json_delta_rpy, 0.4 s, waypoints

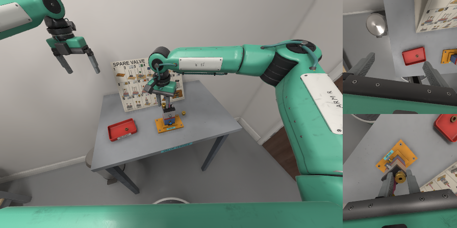R 552 32 163, 1 0 -100, 30 95 0, 29. L 625 378 302, 0 0 -100, 0 -100 0, 110. Camera 136 1 529, 69 -1 -72, -1 -100 0

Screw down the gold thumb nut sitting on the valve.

{"right": {"position": {"x": 2.0, "y": 2.0, "z": 0.0}, "rotation": {"roll": 0.3, "pitch": 0.2, "yaw": -21.1}, "grip": 0.15}, "left": {"position": {"x": 0.3, "y": -0.1, "z": -0.3}, "rotation": {"roll": 0.1, "pitch": 0.0, "yaw": 0.0}}}
